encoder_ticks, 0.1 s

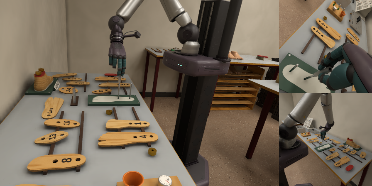R joints 47 40 45 112 18 35 -100, 460 40 142, 0 1 -100, 25 97 1, 4, tips 15 35 124, 24 54 126, 6 55 125, -10 42 59, -21 40 54. Torso joints 696. Base. Camera 798 830 378, -46 -81 -35, -88 46 10
2583,2508,2559,3322,2250,2448,907,4,15,35,124,24,54,126,6,55,125,-10,42,59,-21,40,54,696,0,0,2048

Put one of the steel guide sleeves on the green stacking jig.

2580,2516,2556,3323,2248,2441,904,0,15,40,123,23,51,125,6,53,125,-10,42,59,-22,41,53,696,0,0,2048
